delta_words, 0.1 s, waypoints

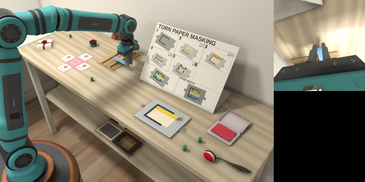R -73 765 1200, 0 100 0, -67 0 -74, 17. Camera 808, -2 63 78, 100 4 0

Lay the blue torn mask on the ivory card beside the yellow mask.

R right 26 up 1 near 112 tipaway 0 close 1
